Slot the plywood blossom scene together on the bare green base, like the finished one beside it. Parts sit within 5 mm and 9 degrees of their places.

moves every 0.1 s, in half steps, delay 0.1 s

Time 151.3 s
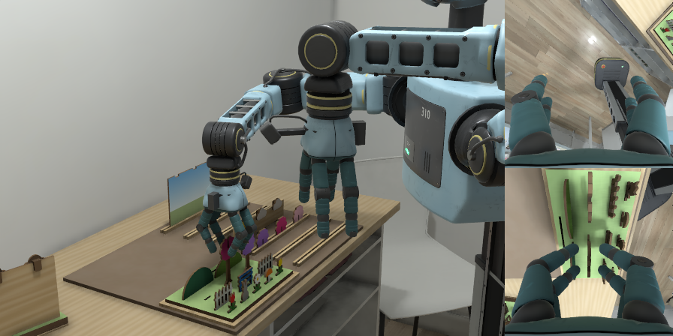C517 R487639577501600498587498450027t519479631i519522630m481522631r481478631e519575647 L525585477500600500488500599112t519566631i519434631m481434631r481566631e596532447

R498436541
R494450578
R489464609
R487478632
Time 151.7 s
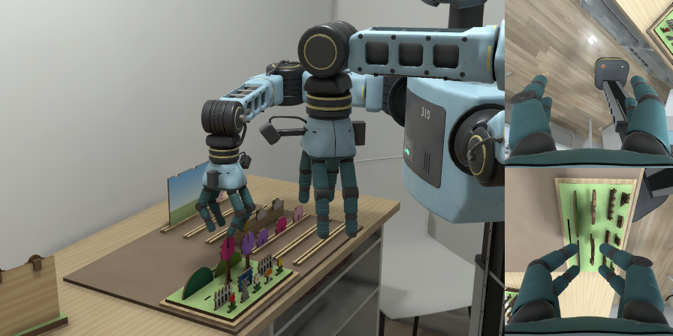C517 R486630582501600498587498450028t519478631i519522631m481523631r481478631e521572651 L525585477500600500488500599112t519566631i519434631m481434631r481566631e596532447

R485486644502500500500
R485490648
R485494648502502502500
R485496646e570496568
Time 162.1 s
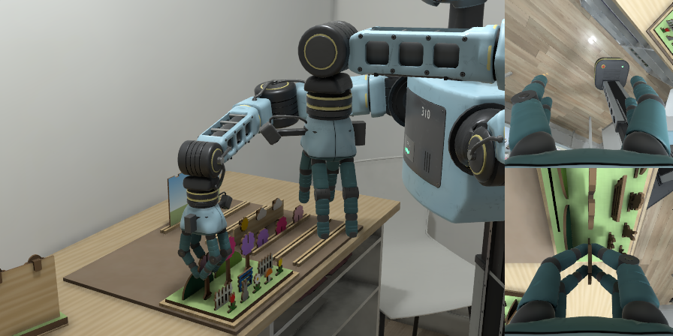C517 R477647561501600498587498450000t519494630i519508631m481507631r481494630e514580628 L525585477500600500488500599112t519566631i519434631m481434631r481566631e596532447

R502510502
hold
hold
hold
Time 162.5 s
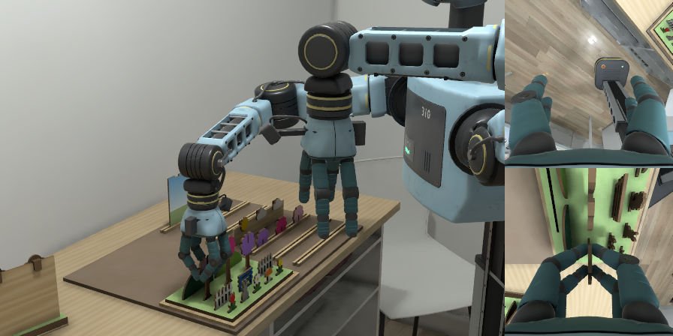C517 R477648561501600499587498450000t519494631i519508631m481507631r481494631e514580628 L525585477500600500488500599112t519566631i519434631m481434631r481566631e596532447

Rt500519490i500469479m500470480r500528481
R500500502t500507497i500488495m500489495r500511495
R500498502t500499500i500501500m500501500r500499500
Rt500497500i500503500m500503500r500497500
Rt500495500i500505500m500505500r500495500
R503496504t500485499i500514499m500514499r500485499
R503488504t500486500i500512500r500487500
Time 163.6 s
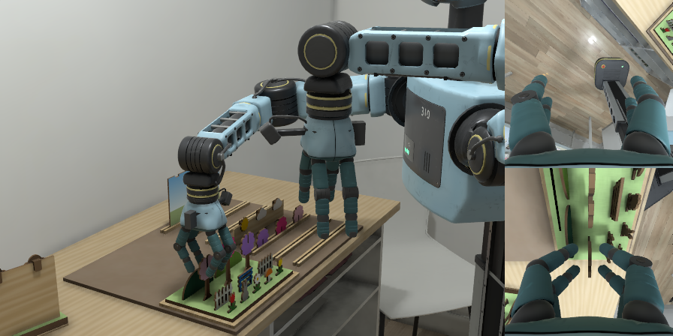C517 R477643561501600499587498450028t519478631i519522631m481522631r481478631e514579628 L525585477500600500488500599112t519566631i519434631m481434631r481566631e596532447

R499420547
R495432582
R493444610
R493460633
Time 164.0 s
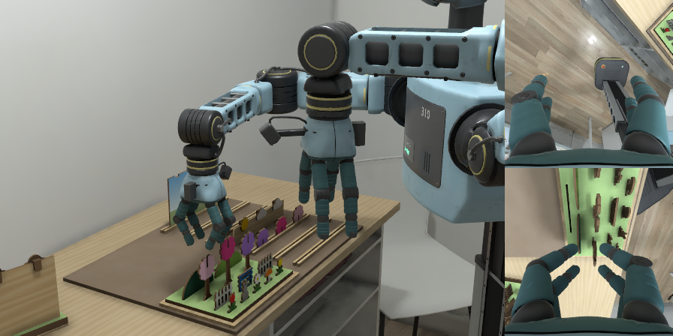C517 R476631568501600498587499450028t519478631i519522631m481522631r481478631e514573634 L525585476500600500488500599112t519566631i519434631m481434631r481566631e596532447

R491472643
R491480647
R491486649502502500500
R491488649
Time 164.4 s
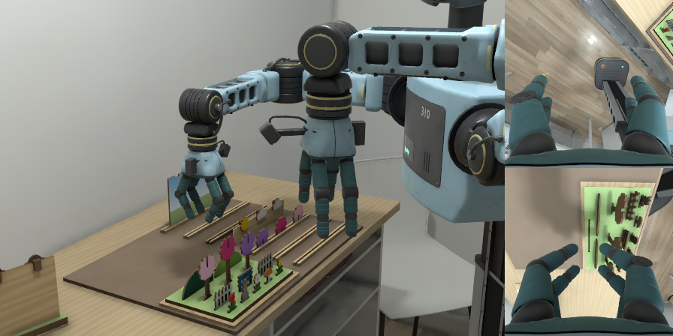C517 R475627590501600498587498450028t519478631i519522631m481522631r481478631e520571650 L525585477500600500488500599112t519566631i519434631m481434631r481566631e596532447

R491490649
R491492649e559494576
R491494647e557492566
R491494647502500502500
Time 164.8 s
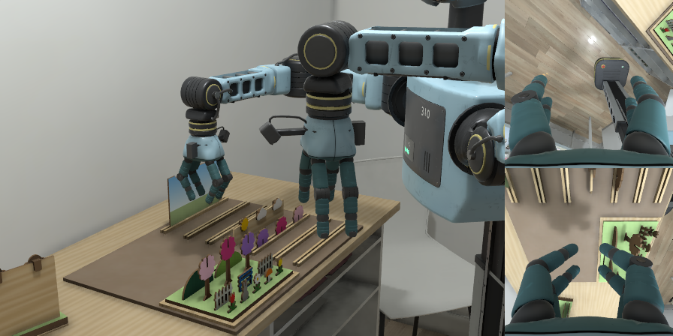C517 R474625613501600498586499449028t519478631i519522631m481522631r481478631e529571664 L525585477500600500488500599112t519566631i519434631m481434631r481566631e596532447

R491494647
R491494647
R491496647
R491498647
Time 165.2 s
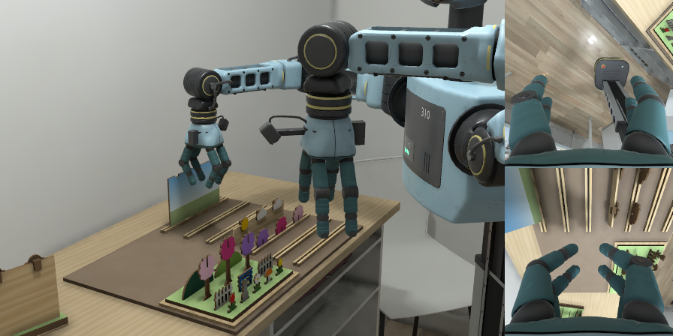C517 R472625637500600499586499450028t519478631i519522631m481522631r481478631e539571674 L525585477500600500488500599112t519566631i519434631m481434631r481566631e596532447

R491498647502502502500
R491498645
R491498645
R491500645
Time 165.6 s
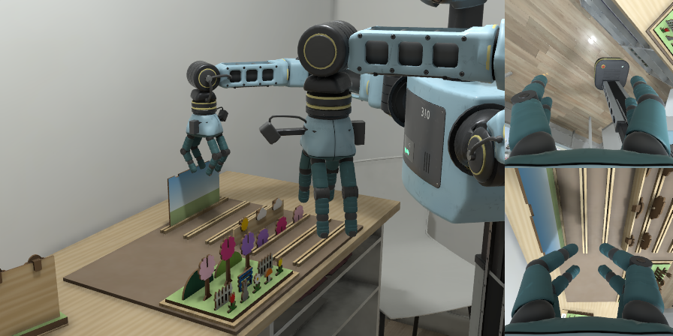C517 R471624660500600499586499449028t519478631i519522631m481522631r481478631e545571678 L525585477500600500488500599112t519566631i519434631m481434631r481566631e596532447

R491502645
R492506639
R492508629
R496514600
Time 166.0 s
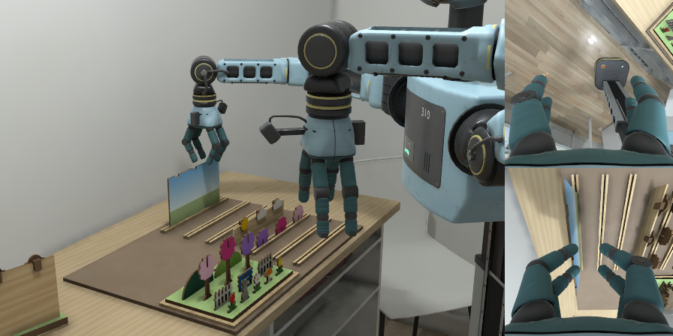C517 R470625682500600499586499449028t519478631i519522631m481522631r481478631e547572679 L525585477500600500488500599112t519566631i519434631m481434631r481566631e596532447

R497518567
R499514535
R500508514
hold
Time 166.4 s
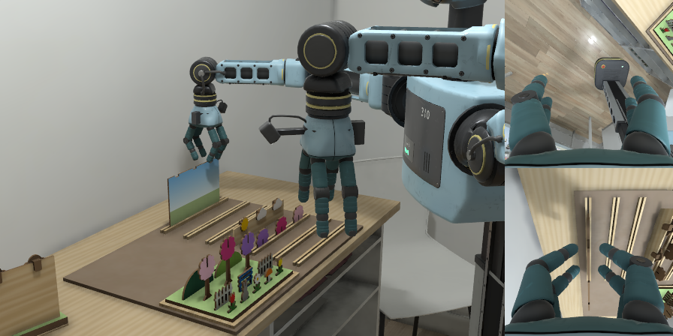C517 R469628694500600499586500449028t519478631i519522631m481522631r481478631e544573678 L525585477500600500488500599112t519566631i519434631m481434631r481566631e596532447

hold
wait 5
R503498495
R503498493
hold
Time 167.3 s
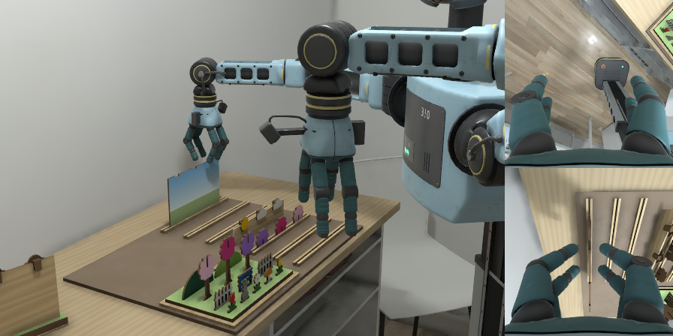C517 R469628694500600500586500449028t519478631i519522631m481522631r481478631e545573678 L525585477500600500488500599112t519566631i519434631m481434631r481566631e596532447

hold
hold
R504518499t500504500i500494499m500495500r500504500
R504536497e496502501
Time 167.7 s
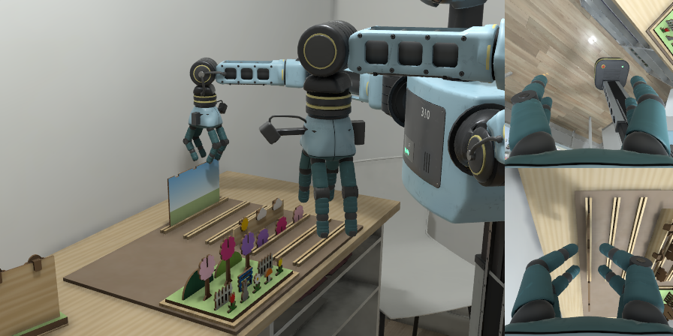C517 R469628693500600500586500449028t519478631i519522631m481522631r481478631e545573678 L525585477500600500488500599112t519566631i519434631m481434631r481566631e596532447

R504548497t500504500i500494500m500495500r500504500
R502548498t500504500i500495500m500495500r500504500
R502538500t500504500i500496500m500495500r500504500
R502528500t500504500i500495500m500495500r500504500
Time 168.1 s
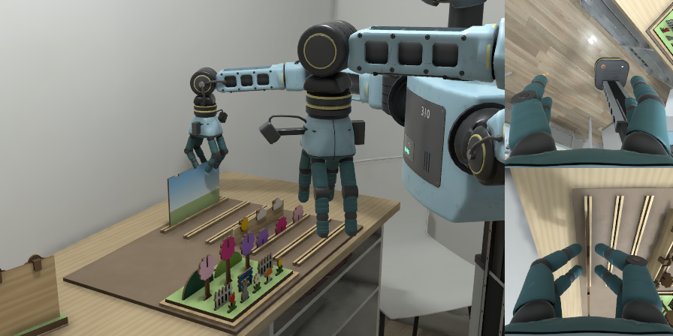C517 R469635693500600499586500449015t519483631i519515631m481516631r481483631e544573678 L525585477500600500488500599112t519566631i519434631m481434631r481566631e596532447

R504516499t500504500i500495500m500495500r500504500
Rt500504500i500495500m500495500r500504500
Rt500504500i500495500m500495500r500504500
Rt500504500i500495500m500495500r500504500
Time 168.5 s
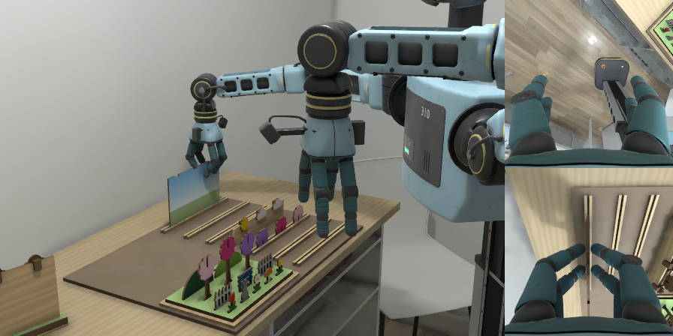C517 R469638693500600499586500449005t519488631i519510631m481510631r481488631e544574678 L525585477500600500488500599112t519566631i519434631m481434631r481566631e596532447

Rt500504500i500495500m500495500r500504500
Rt500499500i500500499m500499500r500505500
Rt500505498i500491496m500491496r500508497
Rt500516492i500476486m500476486r500523487
Rt500524485i500465474m500465473r500534475
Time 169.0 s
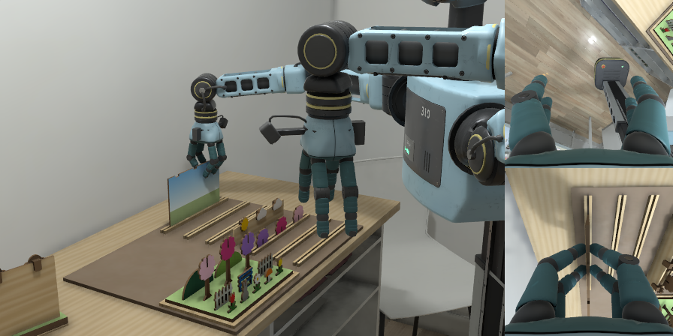C517 R469638693500600499586500449001t519490631i519508631m481507632r481491631e544574678 L525585477500600500488500599112t519566631i519434631m481434631r481566631e596532447

R502496500t500525484i500464471m500463470r500536472
R502488498i500464472m500464471
R502476498r500535473
R503464491
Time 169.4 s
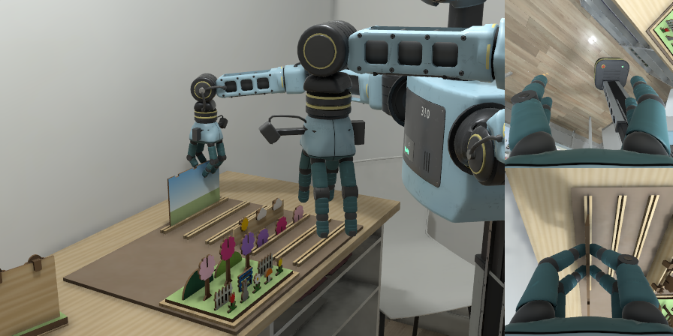C517 R469638693500600499586500449000t519492630i519506630m481506631r481492630e544574678 L525585477500600500488500599112t519566631i519434631m481434631r481566631e596532447

R505456479
R510458448
R515466415
R520476385
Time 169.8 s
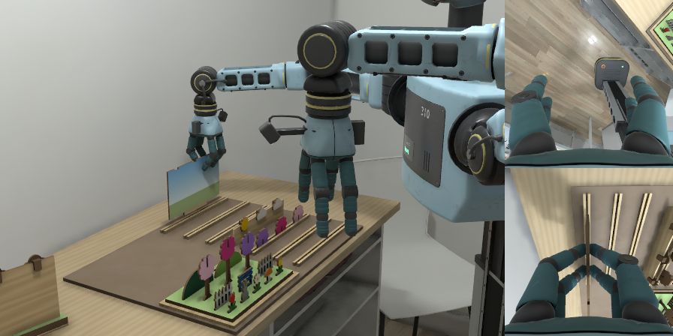C517 R470632690500600500586500449000t519492630i519506630m481506631r481492630e546573679 L525585477500600500488500599112t519566631i519434631m481434631r481566631e596532447

R524484369
R524488360
R526492356
R526494356
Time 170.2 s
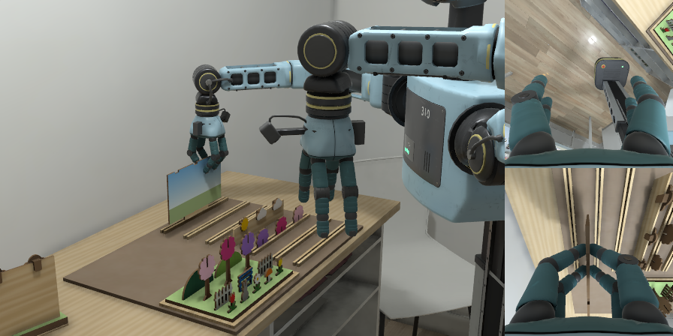C517 R472629672499600501586501449000t519492630i519506630m481506631r481492630e549572680 L525585477500600500488500599112t519566631i519434631m481434631r481566631e596532447

R526496356
R526496356e469494481 Le500500500
R524498356
R523498354
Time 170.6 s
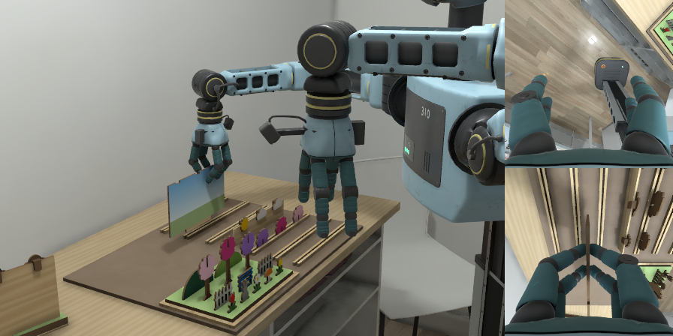C517 R475629650499600501586501449000t519492630i519506630m481505631r481492630e546572679 L525585477500600500488500599112t519566631i519434631m481434631r481566631e596532447

R523500354
R526500356
R526502356
R526504358
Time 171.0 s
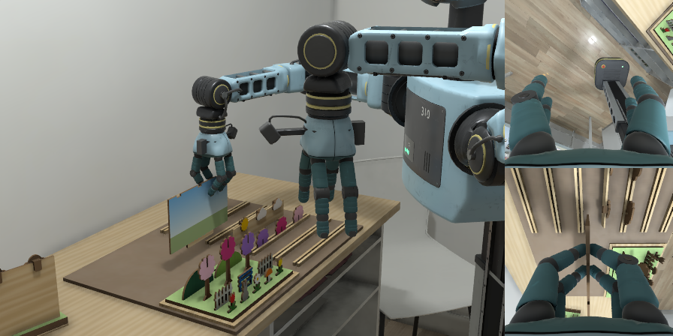C517 R478629627499600500586501449000t519492630i519506630m481505631r481492630e539572674 L525585477500600500488500599112t519566631i519434631m481434631r481566631e596532447

R525506362
R521510379e446500440
R519512402e457500446
R512518435
